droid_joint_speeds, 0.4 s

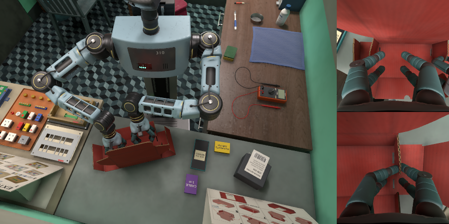R joints 66 59 -88 123 -127 70 -35, 440 -183 839, 31 7 -95, 24 -97 1, 0, tips 18 6 124, 19 19 132, -19 21 131, -19 -21 131. L joints 81 5 -94 105 -123 101 23, 408 -41 913, 41 15 -90, 26 -97 -4, 33, tips 19 25 131, 19 -24 131, -19 -26 131, -19 25 132. Torso joints 686. Base. Camera 748 105 1834, -47 -4 -88, -3 100 -3

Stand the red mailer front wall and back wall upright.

[0.00, 0.00, 0.00, 0.00, 0.00, -0.01, -0.01, 1.00, 0.000, 0.000, 0.000, 0.000, 0.000, 0.000, 0.000, 0.000, 0.000, 0.000, 0.000, 0.000, -0.03, 0.35, -0.14, 0.51, 0.10, -0.20, 0.20, 0.76, 0.000, 0.000, 0.000, 0.000, 0.006, 0.000, 0.000, 0.002, 0.000, 0.000, -0.003, 0.000, 0.000, 0.000, 0.000, 0.000]
